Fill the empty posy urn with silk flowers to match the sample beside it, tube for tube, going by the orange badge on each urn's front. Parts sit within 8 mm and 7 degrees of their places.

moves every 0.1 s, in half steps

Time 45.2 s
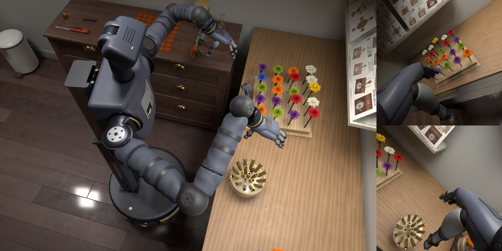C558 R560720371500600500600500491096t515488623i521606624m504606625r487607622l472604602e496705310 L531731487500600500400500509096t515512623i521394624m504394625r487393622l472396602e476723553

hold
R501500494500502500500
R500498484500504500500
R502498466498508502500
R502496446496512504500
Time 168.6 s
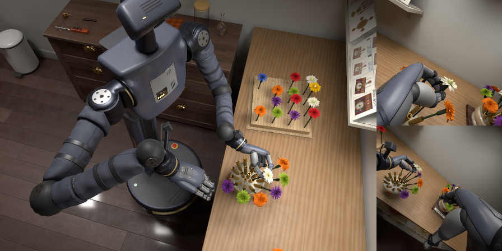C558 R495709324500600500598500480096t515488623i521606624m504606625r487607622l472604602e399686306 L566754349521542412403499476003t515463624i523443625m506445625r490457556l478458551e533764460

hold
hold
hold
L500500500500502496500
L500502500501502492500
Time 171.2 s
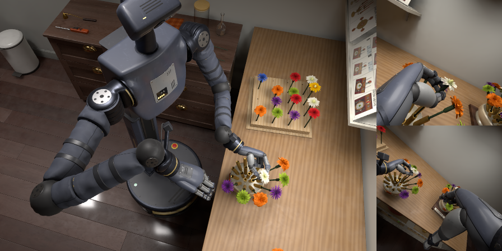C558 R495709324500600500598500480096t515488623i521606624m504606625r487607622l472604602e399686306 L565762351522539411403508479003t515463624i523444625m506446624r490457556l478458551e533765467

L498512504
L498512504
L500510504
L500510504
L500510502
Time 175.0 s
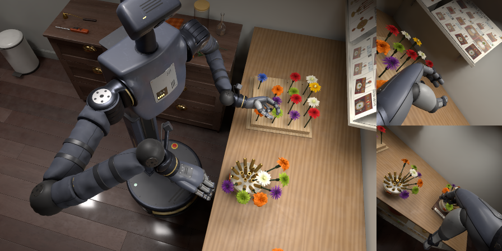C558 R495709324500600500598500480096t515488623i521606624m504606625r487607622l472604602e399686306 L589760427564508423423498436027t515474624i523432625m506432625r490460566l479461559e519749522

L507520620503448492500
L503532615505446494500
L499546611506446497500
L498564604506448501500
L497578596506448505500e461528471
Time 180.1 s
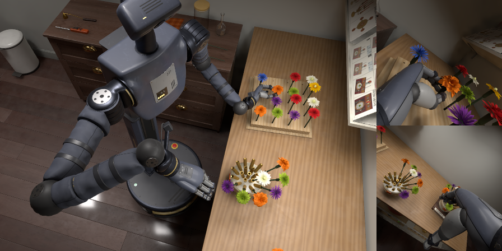C558 R495709324500600500598500480096t515488623i521606624m504606625r487607622l472604602e399686306 L607791480599515500499507400006t515465624i524444625m507445624r490459558l479460552e510761508

L500450500m499504498r499499499l500499499
L500434498500502498500e503484525
L503422494502506496500e509480531
L506414487505512493500r500499499l500499499e512476536
L507408477509522489500e516470540
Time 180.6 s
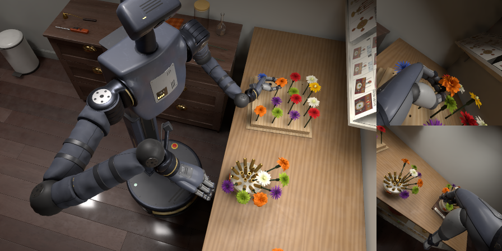C558 R495709324500600500598500480096t515488623i521606624m504606625r487607622l472604602e399686306 L608773478599512495494509401005t515465624i524445625m506445624r490458557l478458551e511757515

L506408462514530485500e521462545
L502414450516538484500e525456547
L491430437516542484500e525456543
L480450427516544486500
L467470416514546487500
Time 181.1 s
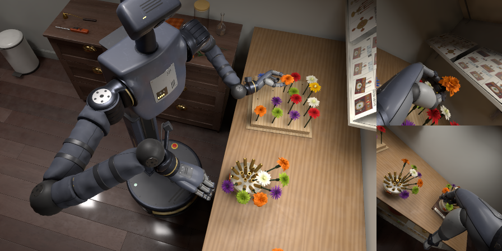C558 R495709324500600500598500480096t515488623i521606624m504606625r487607622l472604602e399686306 L606753463593502463463525410005t515465624i524445625m506445624r490458556l478458551e517746526

L455486404515548492500
L443498397515548492500
L435506396515548494500e522492501
L429510395515546494500e523498495
L429510395515544494500e519506488
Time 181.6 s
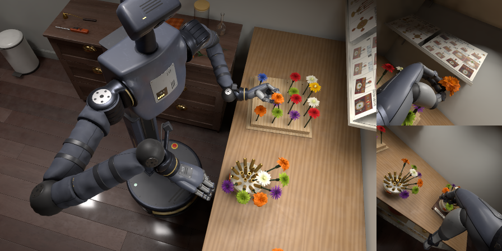C558 R495709324500600500598500480096t515488623i521606624m504606625r487607622l472604602e399686306 L592751437572504431435538434004t515464624i524445625m506445624r490458556l478458551e522744527

L430510393515544494500e516512480
L430512393515544494500e519516474
L432512392515542494500e520520466
L438514386515542494500e523526458
L441514385515542494500
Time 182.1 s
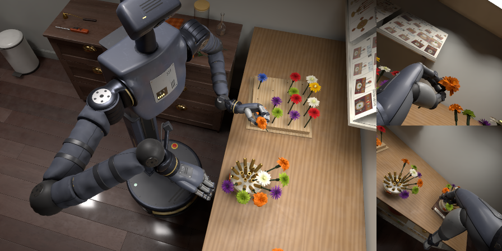C558 R495709324500600500598500480096t515488623i521606624m504606625r487607622l472604602e399686306 L571755404538512408418550473004t515464624i524445625m506445624r490458556l478458551e526749519

L443514385515542494500
L438514386513540493500
L428516391513538493500
L414516404515534492500
L400516420515530492500e496528447
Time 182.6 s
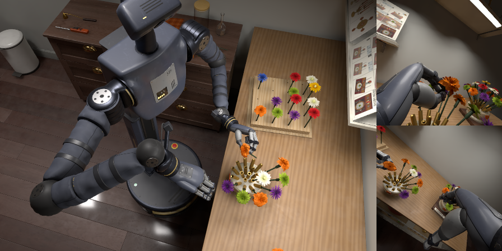C558 R495709324500600500598500480096t515488623i521606624m504606625r487607622l472604602e399686306 L551760375506523403418556509004t515464623i524445625m506445624r490458556l478458551e529758503

L393516435513524493500e487526454
L393516450511520493500
L408520463511516493500
L428524476509512495500
L455524487506508497500
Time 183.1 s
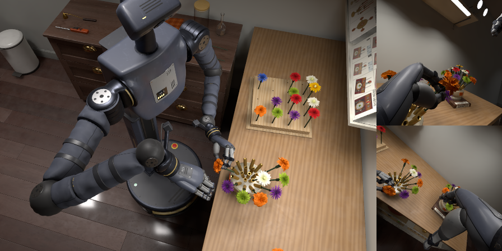C558 R495709324500600500598500480096t515488623i521606624m504606625r487607622l472604602e399686306 L527764363492533406424559527004t515464623i524445625m506445624r490458556l478458551e524764494

L483522494
L498516498t502492498i499505498m500505498r500499500
L502508500500502500500
hold
hold
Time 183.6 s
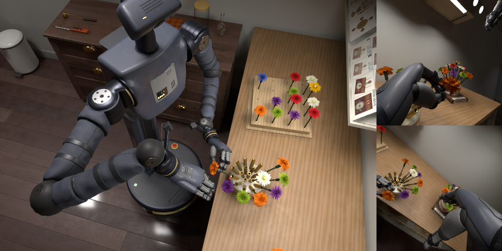C558 R495709324500600500598500480096t515488623i521606624m504606625r487607622l472604602e399686306 L523769362489535407426559531004t515465624i523446624m506446624r490457556l478458551e523764493

hold
L502500500
L506504499500500502500
L510506499498500502500
L510506499498500502500
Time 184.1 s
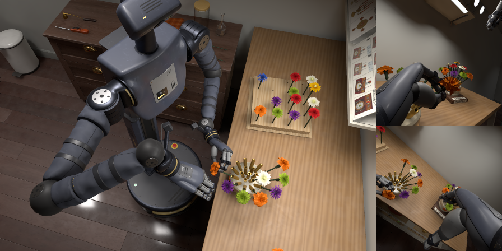C558 R495709324500600500598500480096t515488623i521606624m504606625r487607622l472604602e399686306 L524769362489534406425559530004t515464624i523446624m506446624r490457556l478458551e524764493

L508508501
L508510501
L508510501
L508508501
L506510503
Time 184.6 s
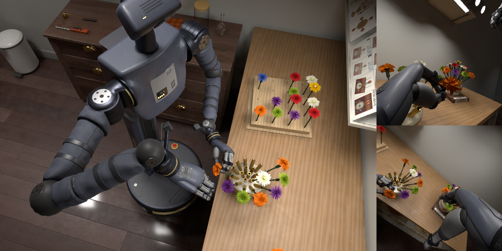C558 R495709324500600500598500480096t515488623i521606624m504606625r487607622l472604602e399686306 L527772362489533406425559530004t515464624i523446624m506446624r490457556l478458551e525764493

L506510503
L508508501
L508508501
L508510501
L506510501
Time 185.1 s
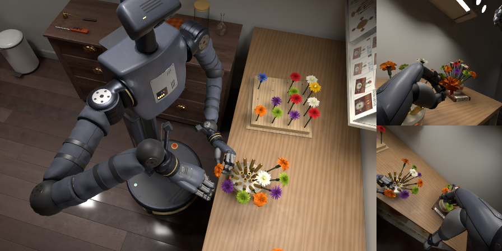C558 R495709324500600500598500480096t515488623i521606624m504606625r487607622l472604602e399686306 L528774362489534406425559530004t515464624i523446624m506446624r490457556l478458551e526763493

L506508501
L506508501
L508510501
L508510501
L508508503
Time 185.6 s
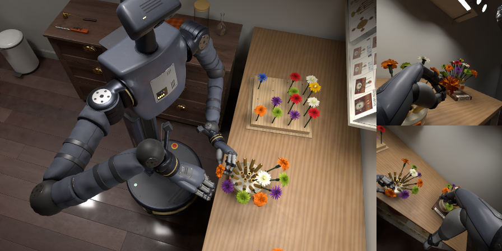C558 R495709324500600500598500480096t515488623i521606624m504606625r487607622l472604602e399686306 L530777363489534406425559530004t515464624i523446624m506446624r490457556l478458551e528763492

L504506502
L502502500
hold
hold
L500500500
Lt501496499i499502499m500502499
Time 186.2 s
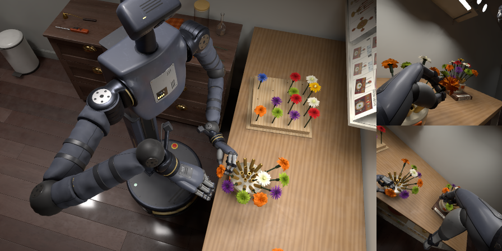C558 R495709324500600500598500480096t515488623i521606624m504606625r487607622l472604602e399686306 L531777363489534406425559530004t515464624i523446624m506446624r490457556l478458551e528763492

Lt500501500i500499500m500499500
Lt500502500i500498500m500498500
Lt500503500i500497500m500497500
Lt500503500i500496500m500496500
Lt500505500i500494500m500493500r500501502l500501502
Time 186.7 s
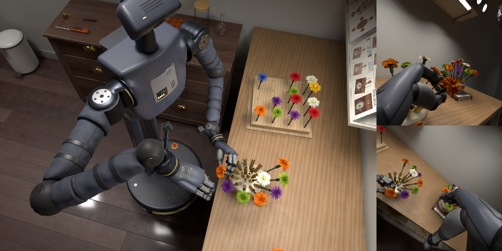C558 R495709324500600500598500480096t515488623i521606624m504606625r487607622l472604602e399686306 L531777363489534406425559530012t515468624i523442624m506442624r490457556l478458551e528763492

Li500494501m500493501r500503504l500501503
Lr500502506l500502503
Li500497501r500501503l501502505
Lm500499500r500500502l501501503
L503500506t500503500i500495500m500496500r500500502l500500503
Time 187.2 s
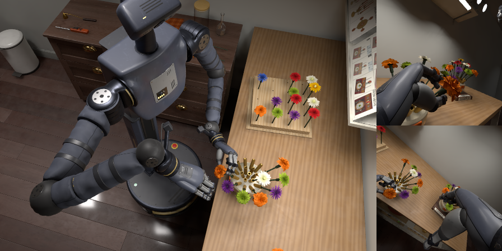C558 R495709324500600500598500480096t515488623i521606624m504606625r487607622l472604602e399686306 L531777363489534406425559530021t515472624i523436626m506436625r490459562l479460556e528763492

L506500517l500500502
L509496531r500500502
L513490548r500500502
L514486554r500500502l501500501
L516486550500496502500r500500502
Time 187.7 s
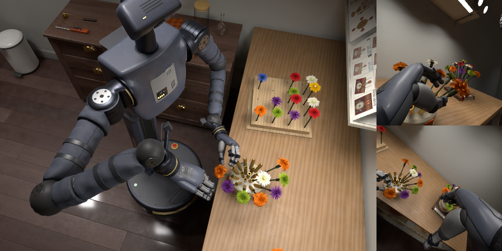C558 R495709324500600500598500480096t515488623i521606624m504606625r487607622l472604602e399686306 L534775373489534406425559530028t515474624i523431625m506432625r490460565l479460559e531758501

L525484543500488504500
L538478537497480506500l500500501
L552472534495470509500e487494523
L566466536494460513500
L580464541492456517500
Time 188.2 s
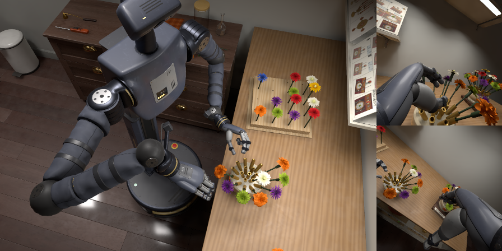C558 R495709324500600500598500480096t515488623i521606624m504606625r487607622l472604602e399686306 L548768384511530405415552507028t515474624i523431625m506432625r490460566l479460560e528755509

L591462547490454519500
L598462557488456519500
L599464568486460519500
L600468578486466519500e511474531
L597472584484470516500e518464538
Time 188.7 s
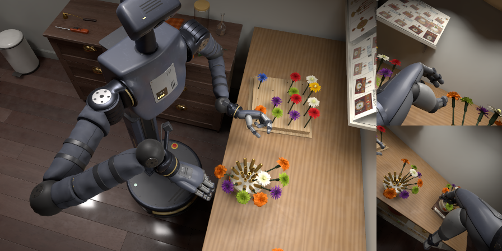C558 R495709324500600500598500480096t515488623i521606624m504606625r487607622l472604602e399686306 L575759402539524411411535471028t515474624i523431625m506432625r490460566l479460560e526752514

L593474589482472514500e517458542
L590476595483476512500e515454546
L587480599483480510500e514446550
L583484602483480506500e510442550
L579486606483482504500
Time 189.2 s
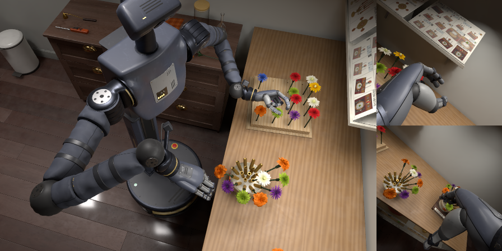C558 R495709324500600500598500480096t515488623i521606624m504606625r487607622l472604602e399686306 L599753428554514417416521449028t515474624i523431625m506432625r490460566l479460560e530738527

L574490609484484502500
L570494613484486500500
L565498616484486498500
L559500619484488496500
L555504621487490494500e479468526
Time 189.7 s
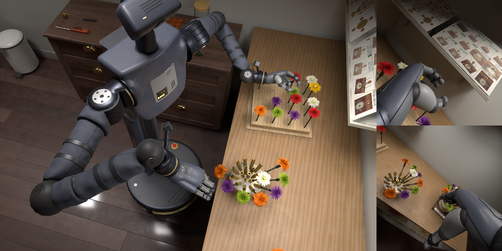C558 R495709324500600500598500480096t515488623i521606624m504606625r487607622l472604602e399686306 L617751459563502422423513438028t515474624i523431625m506432625r490460566l479460560e528724538

L548510624489490493500e480474520
L544516626491492493500e482482514
L536526623493494495500e487486511
L527538618494498499500e495486507
L516548608496502504500e506484505
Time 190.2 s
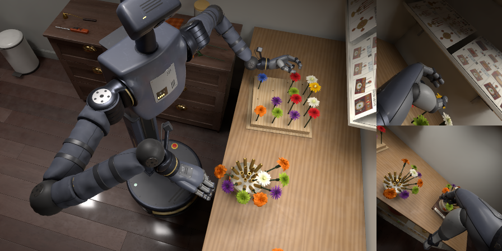C558 R495709324500600500598500480096t515488623i521606624m504606625r487607622l472604602e399686306 L626757489566494425426513434028t515474624i523431625m506432625r490460566l479460560e524718542

L507560595499506508500
L499572578505512513500
L495584562506518517500
L495584544508518517500
L495576524508518515500
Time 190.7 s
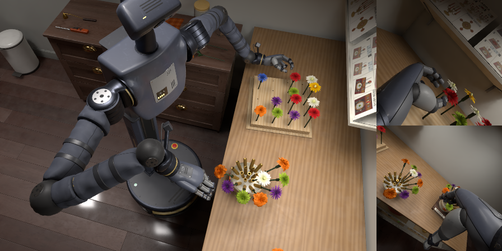C558 R495709324500600500598500480096t515488623i521606624m504606625r487607622l472604602e399686306 L625777508556504417417506444028t515474624i523431625m506432625r490460566l479460560e530718540

L497560510507516513500
L498540504505510511500
L498520502503504506500
L498508500
hold
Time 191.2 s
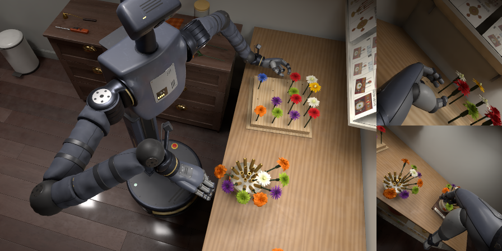C558 R495709324500600500598500480096t515488623i521606624m504606625r487607622l472604602e399686306 L625786509548511413413502452028t515474624i523431625m506432625r490460566l479460560e533722537

hold
L502500498
L507498491
L514498479500500498500
L522498466
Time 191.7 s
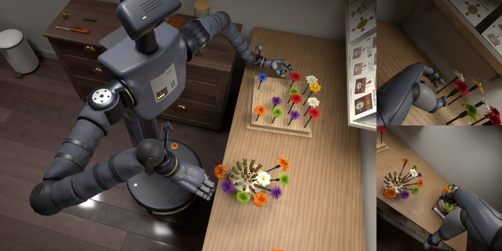C558 R495709324500600500598500480096t515488623i521606624m504606625r487607622l472604602e399686306 L626786507548511413413502452028t515474624i523431625m506432625r490460566l479460560e533723536

L525500459
L525498459
L520498464
L513496473
L508494485
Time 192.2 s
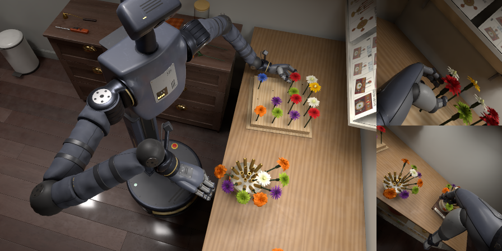C558 R495709324500600500598500480096t515488623i521606624m504606625r487607622l472604602e399686306 L632786497548511413413503452028t515474624i523431625m506432625r490460566l479460560e535726534

L503496494
hold
L500500500
Lt500497500i500504500m500503500
Lt500496500i500505500m500504500
Li500505500m500504500
Lt500497500i500505500m500504500
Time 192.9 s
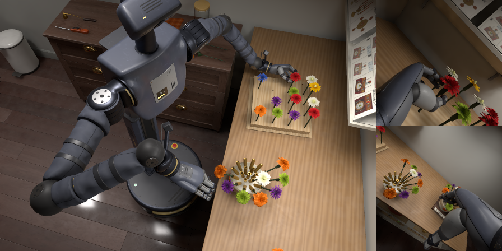C558 R495709324500600500598500480096t515488623i521606624m504606625r487607622l472604602e399686306 L632785496548511413413502451020t515471624i523436625m506436625r490460566l479460560e535726534

Lt500497500i500505500m500504500
Li500505500m500504500
Lt500497500i500506500m500504500
Lt500497500i500506499m500504500
Lt500501500i500506499m500504500
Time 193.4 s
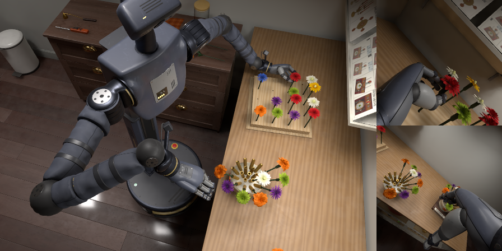C558 R495709324500600500598500480096t515488623i521606624m504606625r487607622l472604602e399686306 L632785496548511413413502451011t515469624i524443626m506442625r490460566l479460560e535726534

Li500501500m500505500
Lm500505500
Lm500505500
Lt500496499i500502499m500500499
Lt501491498i499504498m500501498r500500499l500500499
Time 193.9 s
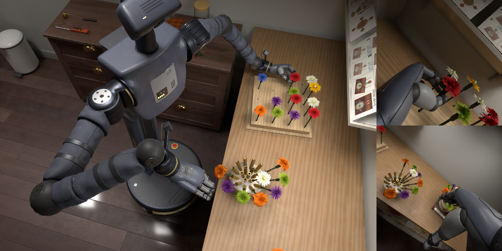C558 R495709324500600500598500480096t515488623i521606624m504606625r487607622l472604602e399686306 L632785496548511413413502451010t515471624i524445625m507447626r490460566l479460560e535726534

Lt501490498i499504499m499502498r500500497l501500497
hold
Li499505499r500500497
Lm500504498r500500497l500500498
Lt500492498l500500498
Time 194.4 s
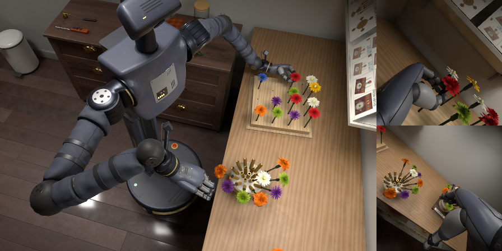C558 R495709324500600500598500480096t515488623i521606624m504606625r487607622l472604602e399686306 L632785496548511413413502451007t515468624i523446626m506446625r490460562l479460556e535726534

L500498500r500500497l500500498
L500490500t500491498m500503499r500500497l500499498
L500480502l500499498
L502464502r500499497l500499498e508462515
L502452502
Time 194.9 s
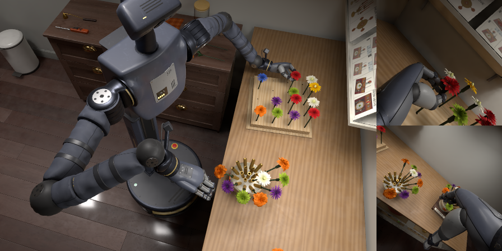C558 R495709324500600500598500480096t515488623i521606624m504606625r487607622l472604602e399686306 L633781497549511413413502451007t515468624i523446626m506446625r490460558l479459553e536722536

L500446500498500498500i499505498l500499498
L500444496498498496500t501490497i499506498m499504498r499499499
L499430488497496488500
L497414477494494479500t502489497i499507498m500506498r499498499
L488404462491490473500e452514519
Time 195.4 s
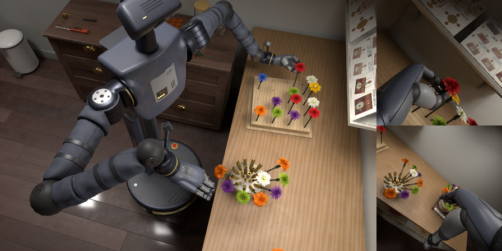C558 R495709324500600500598500480096t515488623i521606624m504606625r487607622l472604602e399686306 L633763494552505415414509449006t514467624i523447626m506446625r490458556l478458551e534711541

L482398450489488469500e438542513
L472408442491490473500e431562504
L463426437492492479500
L451446432494496485500
L440462423495502493500
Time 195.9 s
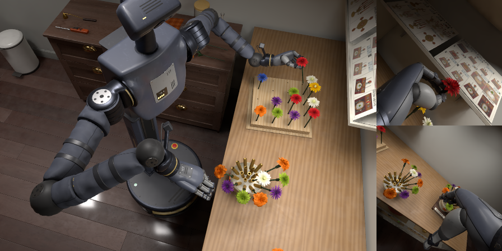C558 R495709324500600500598500480096t515488623i521606624m504606625r487607622l472604602e399686306 L624741479558487420422522441005t514467624i523448625m507447625r490457556l478458551e518724542

L429476413498506500500e466522496
L420486406501508506500e472516497
L417498402503510508500e481516494
L417506400503512510500e491520491
L425510397505512511500e504524484
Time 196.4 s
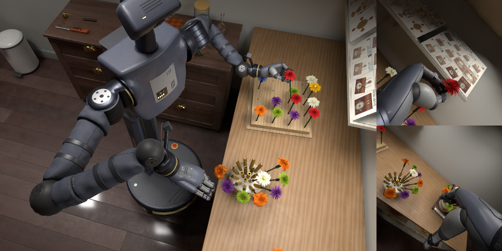C558 R495709324500600500598500480096t515488623i521606624m504606625r487607622l472604602e399686306 L604738454553491416418518446004t514467624i523448625m507447625r490457556l478458551e512730540

L432516394505512511500e515534478
L438520388507514509500
L444522387509514509500
L449520383509514507500
L453520384510514503500
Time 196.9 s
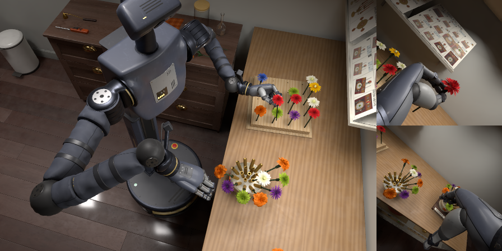C558 R495709324500600500598500480096t515488623i521606624m504606625r487607622l472604602e399686306 L587743424544500410411513456004t514467624i523448625m507448625r490457556l478458551e517743529

L453520382512514501500
L451520382514514502500
L447516385516516504500
L442514387516516502500
L438510390516516500500
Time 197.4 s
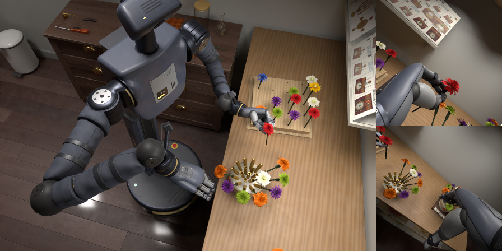C558 R495709324500600499598500480096t515488623i521606624m504606625r487607622l472604602e399686306 L573748392532512406406515470004t514467624i523448625m507448625r490457556l478458551e522759507

L434508392518516500500
L432504392518514500500t503489497i499505498m499505497
L430502393518514498500
L433502400519514496500
L441506413517512496500
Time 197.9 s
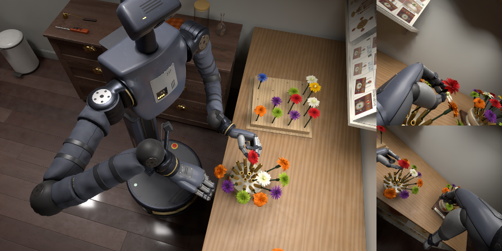C558 R495709324500600500598500480096t515488623i521606624m504606625r487607622l472604602e399686306 L556750366521525406403520484003t515467624i524448625m506448625r490457556l478458551e522767481

L453512432512510497500
L465518452510508497500
L483522476
L495520493502502498500
L500512500
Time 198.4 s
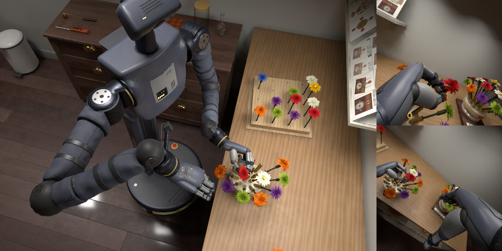C558 R495709324500600500598500480096t515488623i521606624m504606625r487607622l472604602e399686306 L547754352516533407403523492003t515466624i524448625m506448625r490457556l478458551e520769471

hold
hold
hold
L502502502500500502500
L506506503498500504500
L508508503495500506500
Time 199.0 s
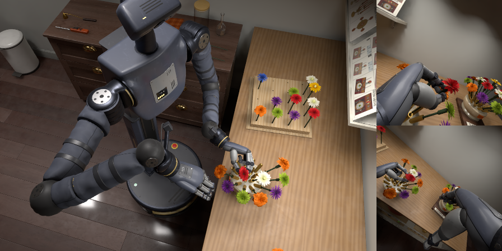C558 R495709324500600500598500480096t515488623i521606624m504606625r487607622l472604602e399686306 L547756352515533407403522492003t515466624i524448625m506448625r490457556l478458551e520769472

L508510501495500506500
L508510501495500506500
L506510503m500503499
L504510504
L502510502
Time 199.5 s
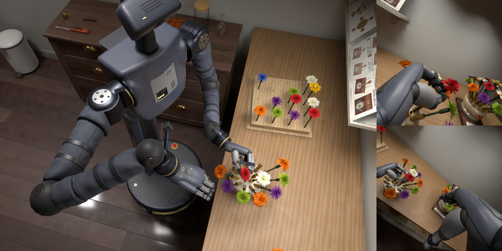C558 R495709324500600500598500480096t515488623i521606624m504606625r487607622l472604602e399686306 L549759353514531406402519492003t515466624i524448625m507448625r490457556l478458551e520769473

L502510502
L502510502m499505498
L504510502
L502510504
L502512504
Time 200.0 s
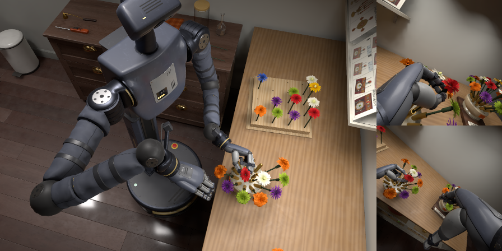C558 R495709324500600500598500480096t515488623i521606624m504606625r487607622l472604602e399686306 L549761354514531406402519492003t515466624i524448625m506448625r490457556l478458551e520769475

L502512504
L504512502
L502510502
L502510502
L502510504
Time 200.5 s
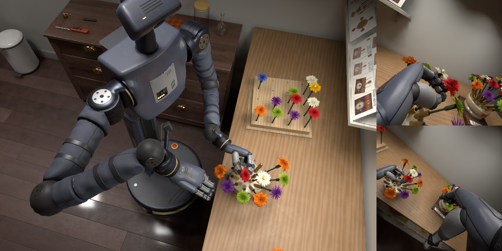C558 R495709324500600500598500480096t515488623i521606624m504606625r487607622l472604602e399686306 L550764354514531406402519492003t515466624i524448625m506448625r490457556l478458551e520769476

L502512504
L502512502
L502510502
hold
hold
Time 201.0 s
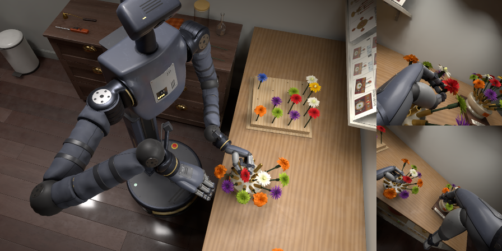C558 R495709324500600500598500480096t515488623i521606624m504606625r487607622l472604602e399686306 L550767355514531406402519492003t515466624i524448625m506448625r490457556l478458551e519769477

hold
Lt502493498i499504498m500503498
Lt500498500i500501500m500501500
Lt500501500i500499500m500499500
Lt500502500i500497500m500497500
Lt500503500i500496500m500496500
